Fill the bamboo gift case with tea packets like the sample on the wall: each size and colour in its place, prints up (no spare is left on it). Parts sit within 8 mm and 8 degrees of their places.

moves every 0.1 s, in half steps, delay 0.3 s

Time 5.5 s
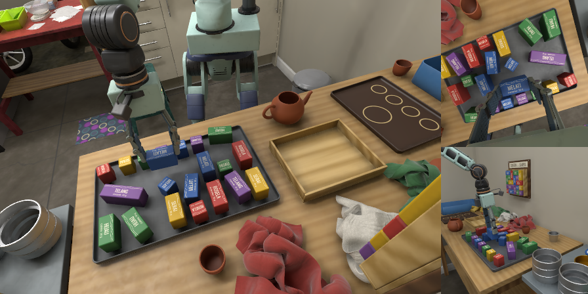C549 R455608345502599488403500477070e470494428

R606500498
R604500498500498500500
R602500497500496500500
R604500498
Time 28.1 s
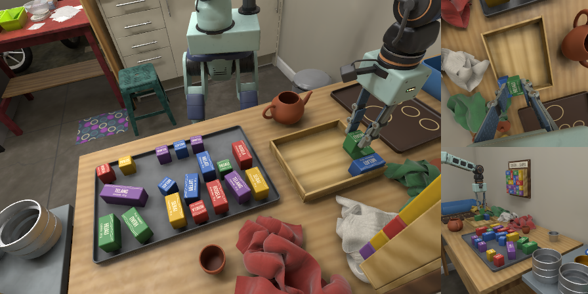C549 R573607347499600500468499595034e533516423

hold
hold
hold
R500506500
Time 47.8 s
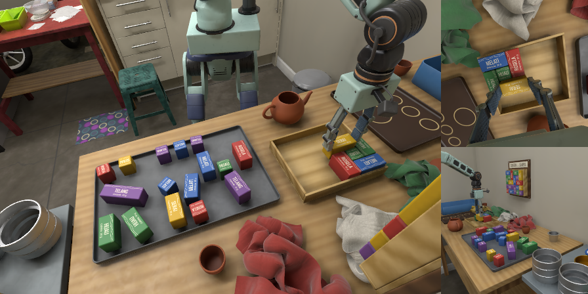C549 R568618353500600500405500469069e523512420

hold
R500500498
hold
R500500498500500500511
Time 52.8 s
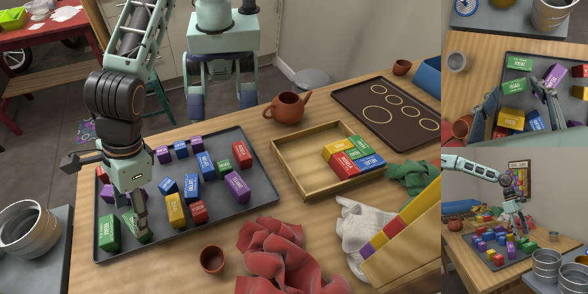C549 R441619308477595479433500574080e478526404

hold
hold
hold
R500500500500500500487
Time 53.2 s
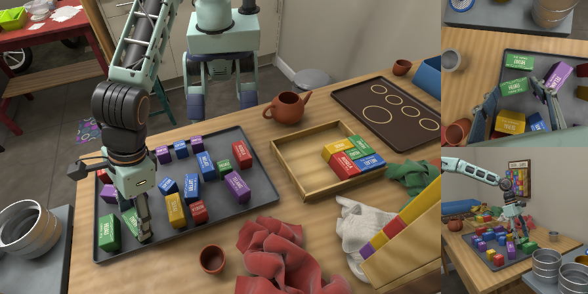C549 R441623308477595479433500575081e478529403

hold
hold
hold
R500494500500500500496
R500482500
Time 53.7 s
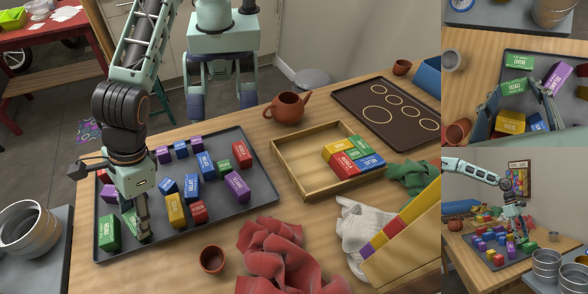C549 R441623308477595479433500575070e478529403

R500460500
R502436502
R517428504500496500500
R541434509502488500500
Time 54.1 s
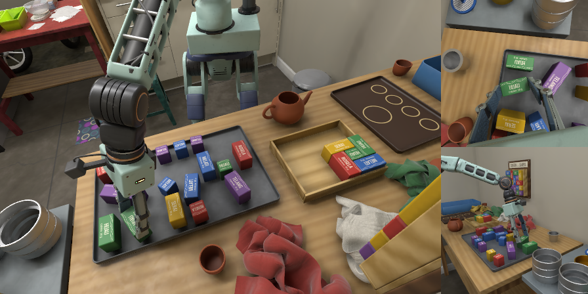C549 R441620308477595479433500575069e478528404

R568452514502480500500
R587468518500474500500
R597484521500472500500
R601494523502472500500
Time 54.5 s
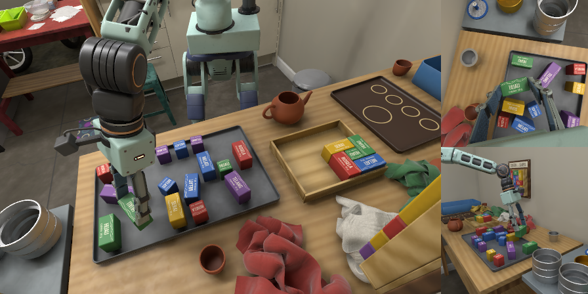C549 R447606309478595478429500570069e480519407

R601498523502472500500
R601498521500470500500
R601500521500470498500
R601502521502470498500
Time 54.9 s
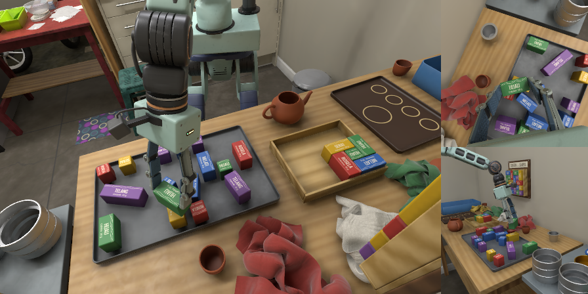C549 R468603314483595474415500553069e488508414

R599500523502472500500
R599498521500472500500
R603500523500470498500
R599500521500470500500
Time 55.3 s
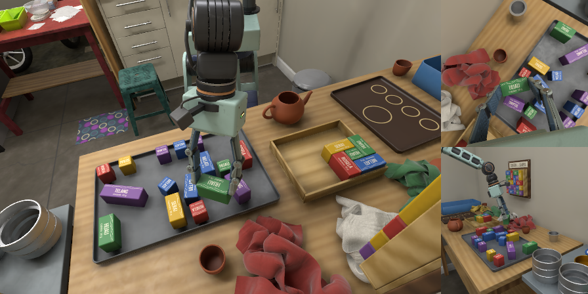C549 R490603319490595471406500533069e494501419

R599500523500472500500
R601500521500472500500
R603500523502470498500
R601502523502470498500
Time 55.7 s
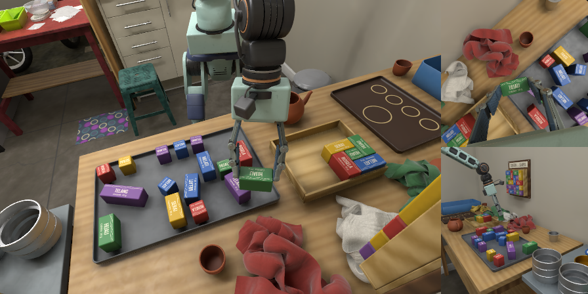C549 R512603323496595469401500511069e500498423

R601504523500470498500
R599508521500470500500
R591514520500474500500
R578522515500478498500
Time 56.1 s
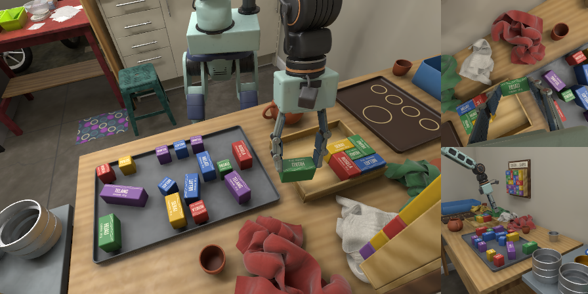C549 R535603328504595470401500489069e506498424

R553524510500484498500
R525522505500492500500
R508514503
R502506502
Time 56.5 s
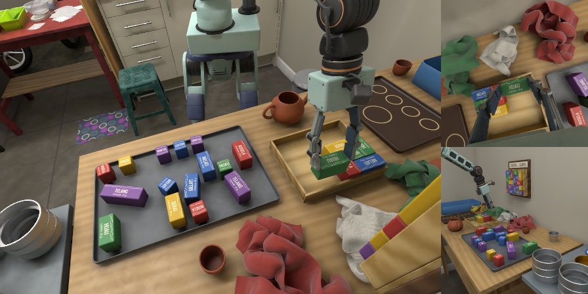C549 R553607332509595471404500471069e512501423

R500504500
hold
hold
hold
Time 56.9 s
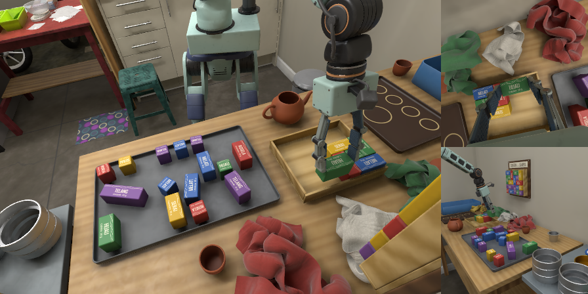C549 R556609333510595471405500469069e513503423

R498506502496500498500
R498512504494500499500
R498518504496500498500
R500522502
R502528500
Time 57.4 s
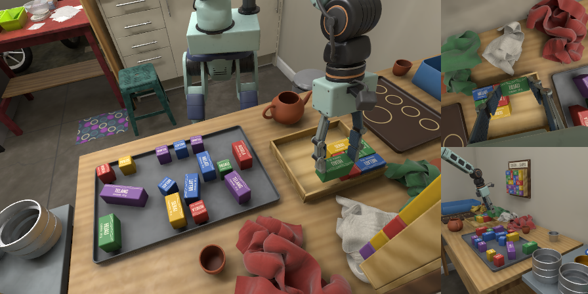C549 R555610333510595470405500469069e513502423

R504528500
R504524498
R504518496
R504510496
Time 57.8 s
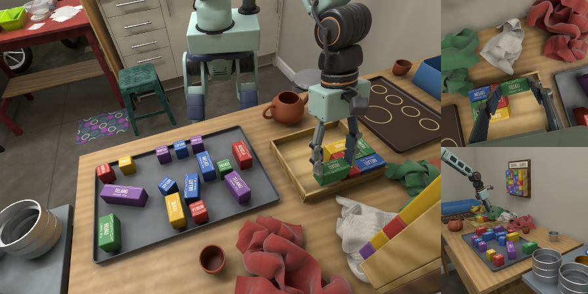C549 R556615333511594468405500469069e514503422

R502506498
hold
R500502498
hold
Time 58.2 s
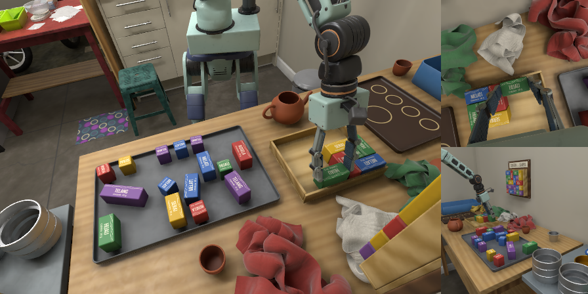C549 R556619333511594469405500469069e515506421

hold
R500500498500500500510
R500500498500500500507
hold
hold
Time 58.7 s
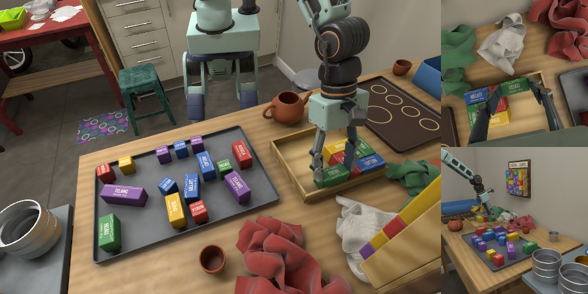C549 R556620333511594469405500468069e515506420

hold
hold
hold
hold
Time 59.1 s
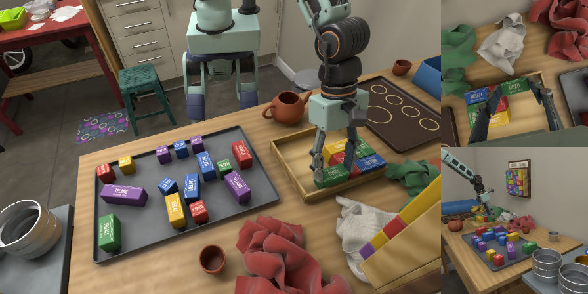C549 R556620332511594469405501468071e515506420

R500494502
R500480502
R490470501500502500500
R472466499502504502500
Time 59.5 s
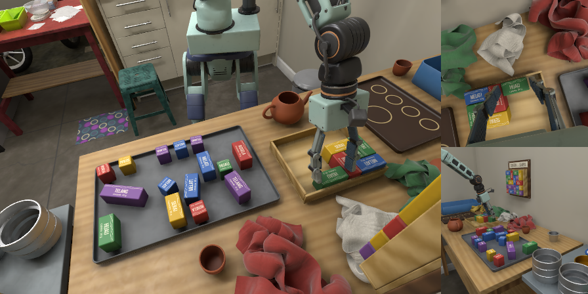C549 R556619332511594469405500468077e515506420

R445472498506504501500
R419480497510506501500
R399488497512510503500
R395494498512510503500
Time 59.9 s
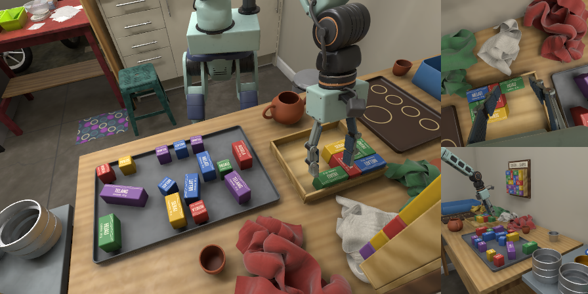C549 R552613332510595469405500470077e513503422

R393500498512510503500
R393502498512510503500
R395500498512510503500
R393500498512510503500
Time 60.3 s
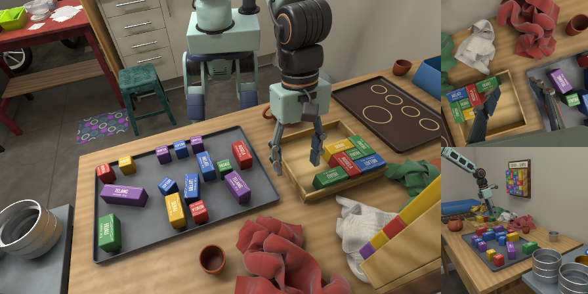C549 R530611332507597477403501477077e503500421

R395500498512510503500
R395502498512510503500
R393500496512510503500
R393500498512510503500
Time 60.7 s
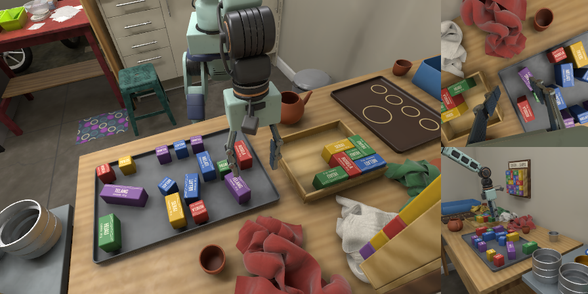C549 R507611332504599486401502484077e493501419

R401502499510508503500
R413502498510508503500
R435502497508506503500
R458504499504504502500
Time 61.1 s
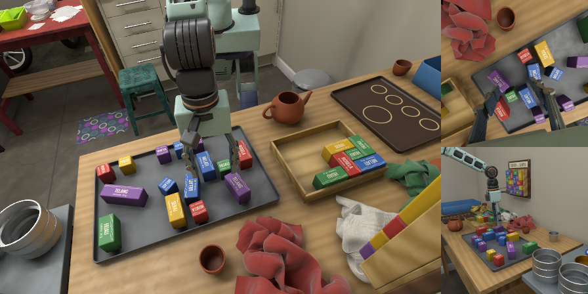C549 R484611331502600495400501492077e483505416

R478504500502502502500
hold
hold
hold
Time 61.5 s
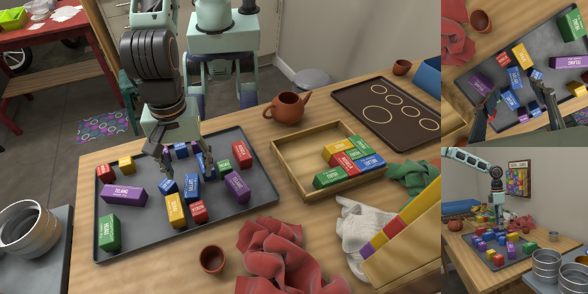C549 R471612331501600500400501496077e477510413

R500500500
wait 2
R500504500500500500466
R500510498
R502518498
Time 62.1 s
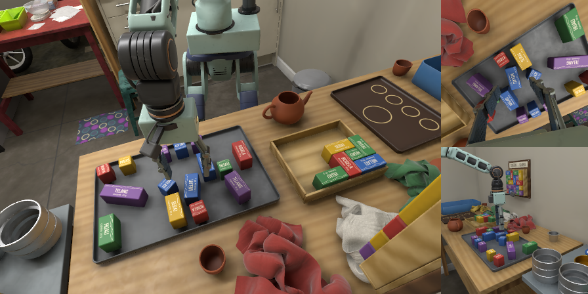C549 R471612331500600500400500496077e477510413

R502522498498500500500
R502526498
R500528498
R500530498
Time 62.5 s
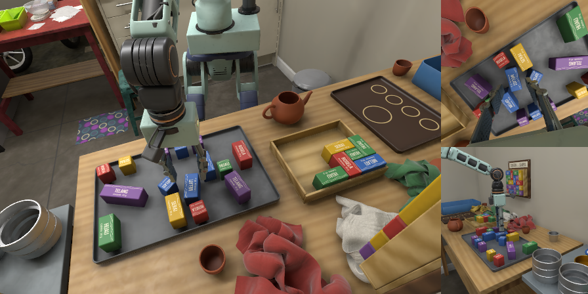C549 R471615331500600500400500496051e477511412

R500526500
R500518500
R500512500
hold
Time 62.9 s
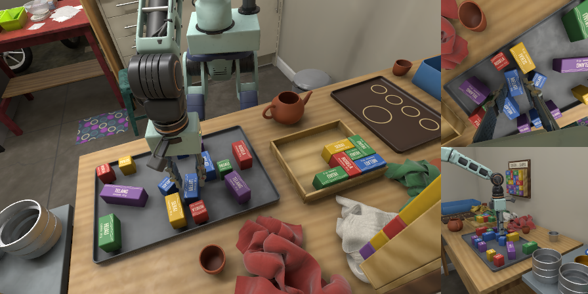C549 R471621330500600500400500496043e477514411

hold
R500500500
hold
R500500500500500500489
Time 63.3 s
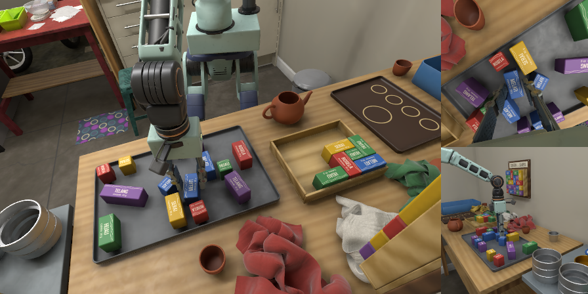C549 R471623330500600499400500496043e477515410

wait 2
R500500500500500500495
R500498500
R500486500
R500470500
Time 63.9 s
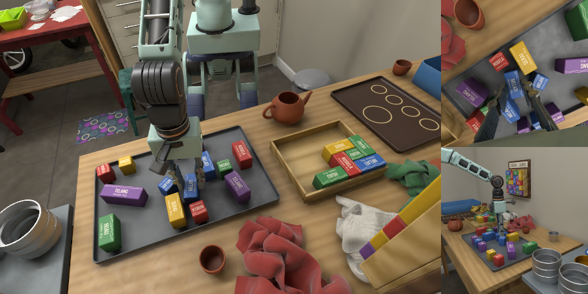C549 R471623330500600499400500496034e477515410

R502448502
R506428501
R531430507500498500500
R560442511500494500500
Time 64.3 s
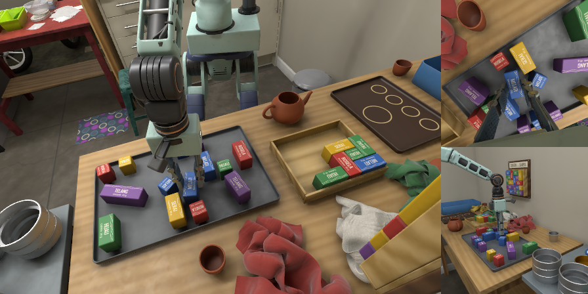C549 R471620331500600499400500496034e477513411

R584462517502492500500e530474517
R599478519502490500500e534478514
R601492521500490500500e540484512
R603496521500490500500e544488511
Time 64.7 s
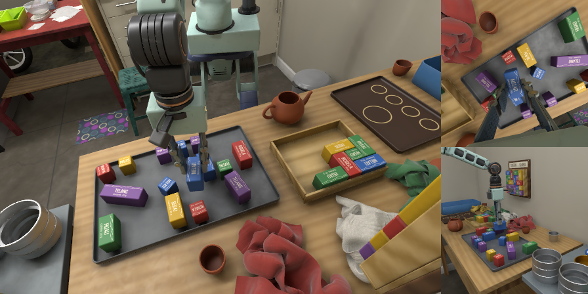C549 R478606332500600499400500494034e481506415

R603500521502490500500e543494507
R603500519500490500500
R605500520500490498500
R605500520500490498500
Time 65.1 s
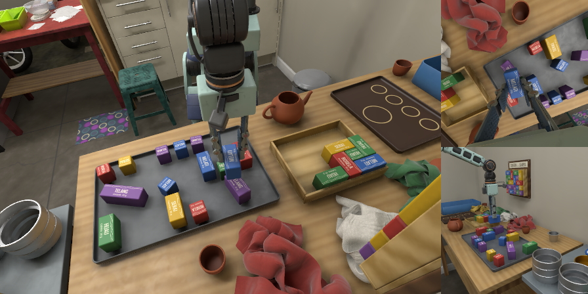C549 R500603336500600499401499486034e489502418

R603502521500490498500
R605504520500490500500
R605504520500490500500
R601508519500492500500
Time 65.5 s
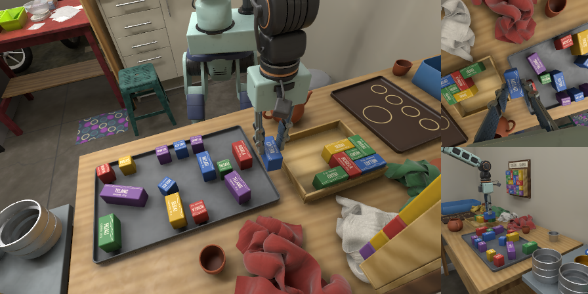C549 R522603340500600499402500479034e499501420

R587518518500492498500
R570524514500494498500
R541522507500496498500
R516518502
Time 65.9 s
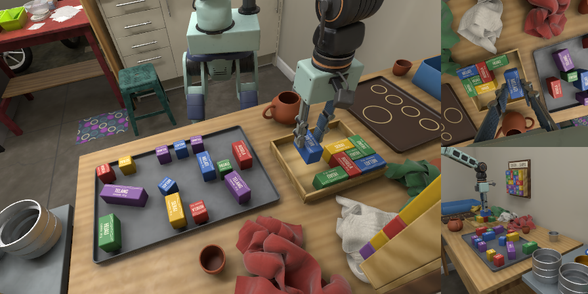C549 R545604345500600499404499472034e509504420

R502512502
hold
R500502500
hold
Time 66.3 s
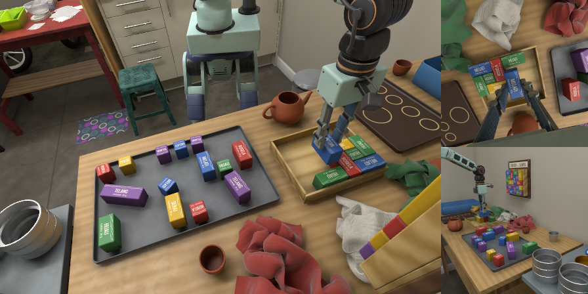C549 R555608347500600499405500469034e514508419

hold
hold
R502506500500498502500
R504512500
R504520500
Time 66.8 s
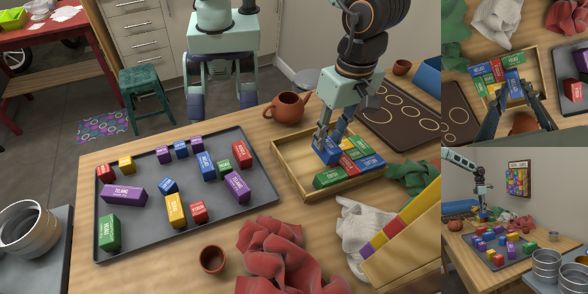C549 R555609347501600499405501469034e514508419

R502522498
R502528498
R504530498
R506526497
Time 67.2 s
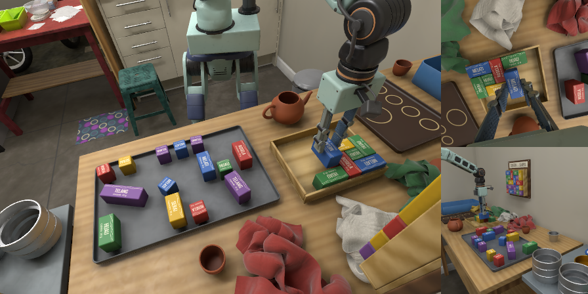C549 R556613347500600499405500468034e515509418

R504520498
R502512498
R500506498
R500502500
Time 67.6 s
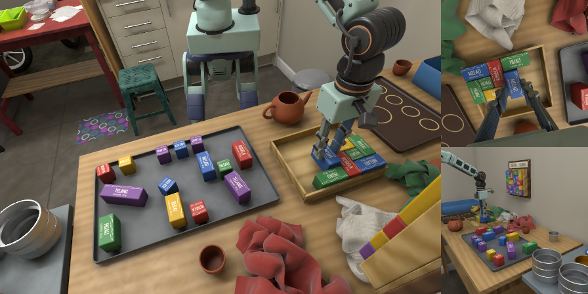C549 R557618346500600500405500468034e516513416

hold
hold
R500500500502500500540
R500500500502500500540
R500500500500500500540
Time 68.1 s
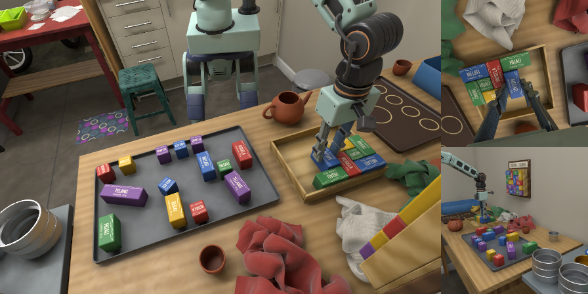C549 R556620346500600499405500468034e517514416

R502500500500500500540
R500500500500500500540
R500500500500500500540
R500500500500500500530
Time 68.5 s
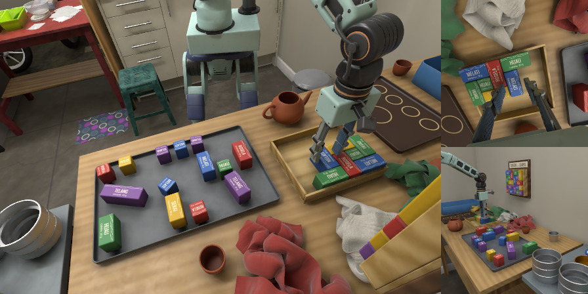C549 R557620346500600500405500468058e517514415

hold
hold
hold
hold
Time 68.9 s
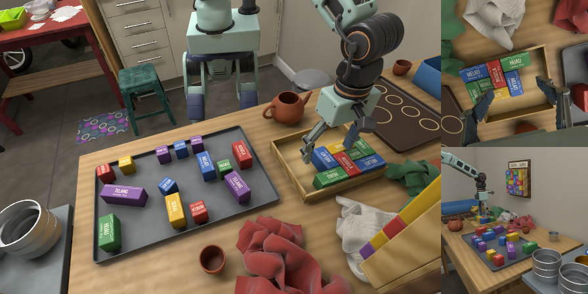C549 R557620346500600500405500468114e517514415

hold
R500498500
R500486500
R496474500
R477468496498502500500
R455468493498504500500
R426476488498508500500
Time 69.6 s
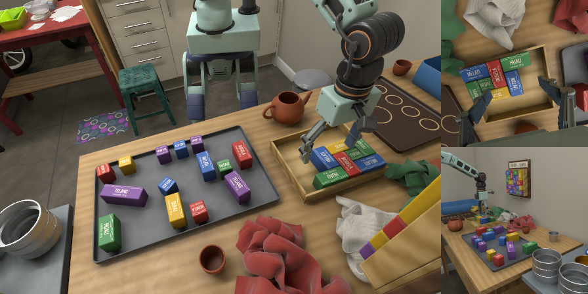C549 R557619346500600500405500468116e517514416

R406486486500510500500
R396492486500510500500
R394496484498510500500
R396500484496512500500
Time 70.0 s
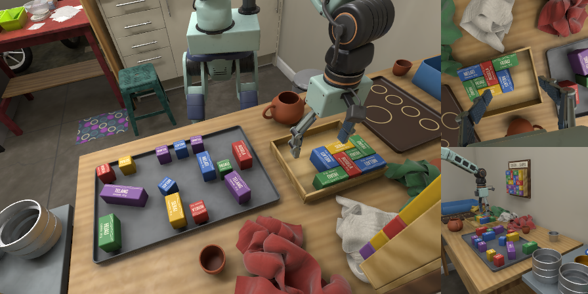C549 R547612345500600498404499471116e511508418

R396500484498512500500
R394500484498510500500
R396500484498510500500
R396500486498512500500
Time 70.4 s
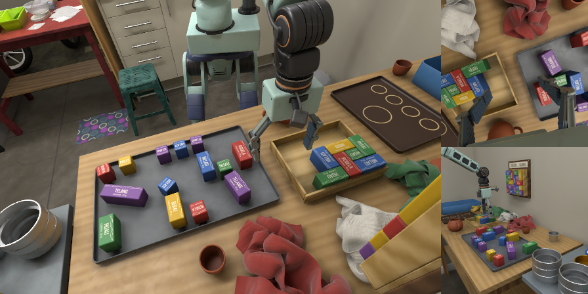C549 R524611341500600497402499479116e500503419

R394500486496512500500
R396500486496510500500
R397500483498510500500
R397500483498512500500
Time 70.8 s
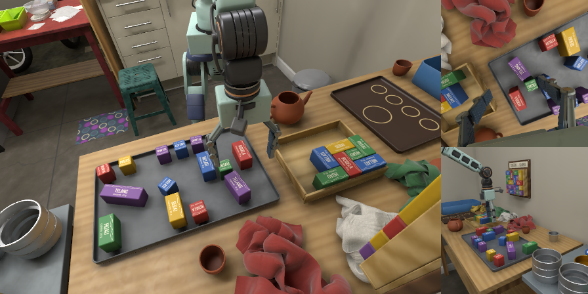C549 R501611338500600496401500487116e490502419

R396500484498512500500
R394498484496510500500
R396502486496510500500
R398502485498512500500
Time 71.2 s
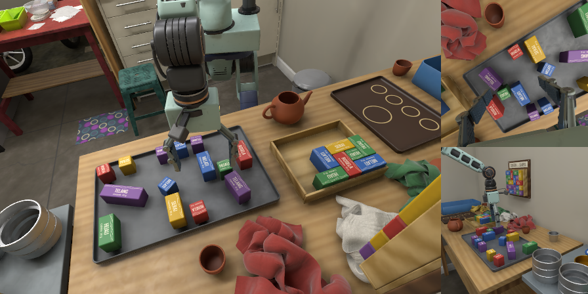C549 R479611335500600494400500496116e480503418

R396502486498512502500
R396504484496510502500
R398508485496510500500
R408514486496510500500
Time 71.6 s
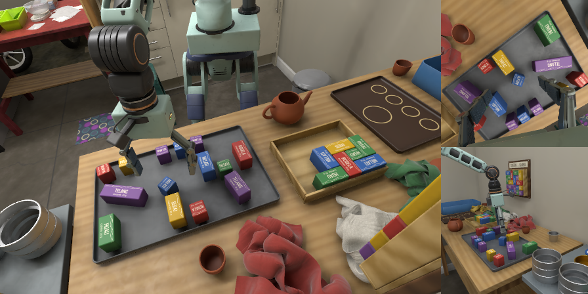C549 R455611331500600492400500504116e470507416

R426518490498508500500
R455518493
R477518495498502502500
R494512499
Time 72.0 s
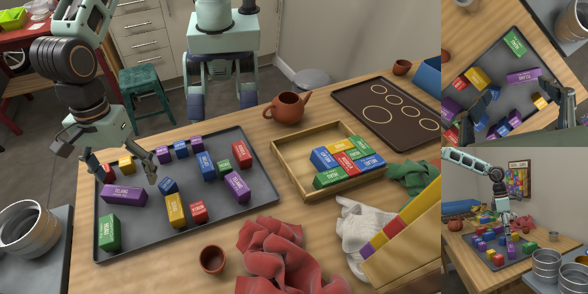C549 R433613328499599490401500512116e460514414

R498504500
hold
hold
hold
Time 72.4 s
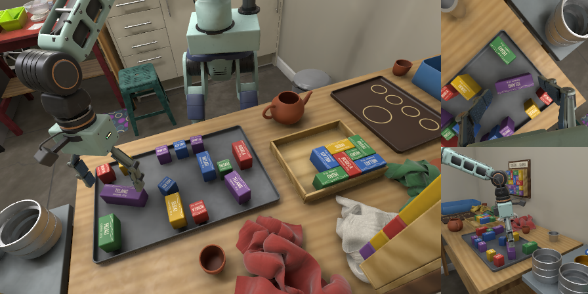C549 R427617327498599489401500514116e457519413

R502508500500500498500
R502518500
R502528500
R502534502
R500532500
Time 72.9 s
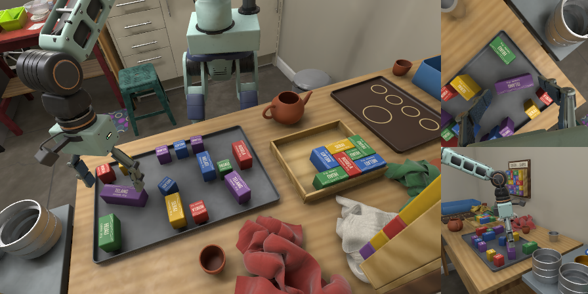C549 R427617327498599489401500514116e457519413

R500524500
hold
R500504500
hold
